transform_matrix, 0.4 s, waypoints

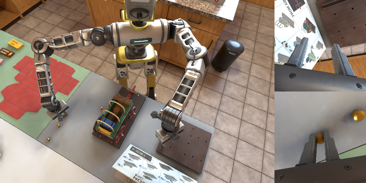R 329 -523 -1, 1 1 -100, 64 -77 0, 16. L 616 56 236, 24 10 -97, -38 92 0, 46. Base. Camera 725 -123 953, -47 9 -88, 14 99 2
right matrix: 0.770 0.638 0.008 0.329 0.638 -0.770 0.008 -0.523 0.011 -0.001 -1.000 -0.001; gripper: 0.016
left matrix: -0.892 -0.384 0.239 0.616 -0.370 0.923 0.101 0.056 -0.259 0.001 -0.966 0.236; gripper: 0.046
base: 0.000 0.000 0.000

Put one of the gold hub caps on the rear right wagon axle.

right matrix: 0.706 0.674 0.217 0.343 0.642 -0.739 0.205 -0.491 0.298 -0.005 -0.954 0.026; gripper: 0.008
